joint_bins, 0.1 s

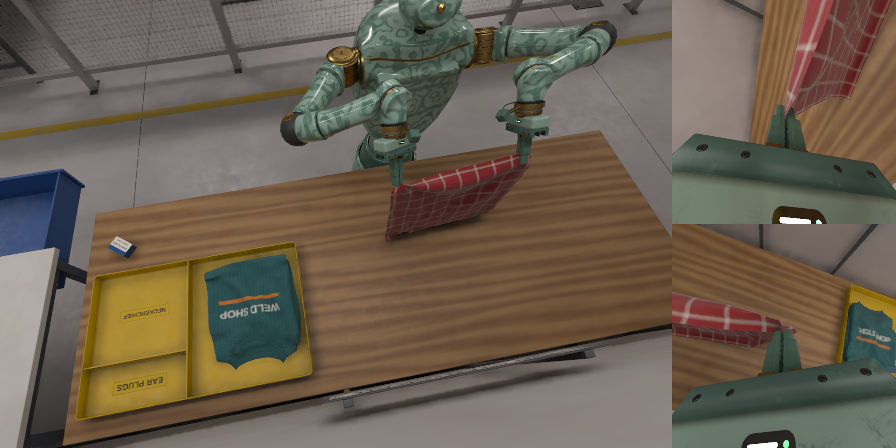R joints 103 40 -62 114 115 -130 -98, 540 -180 369, 63 0 -78, 39 -87 31, 2. L joints 134 44 -100 114 111 -95 9, 541 176 367, 62 -1 -78, -78 1 -62, 2. Torso joints 287. Base. Camera 991 -414 1137, -42 6 -91, 18 98 -3

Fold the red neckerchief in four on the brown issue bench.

119 126 131 126 114 133 120 0 122 127 128 125 118 133 126 1 128 128 128 128
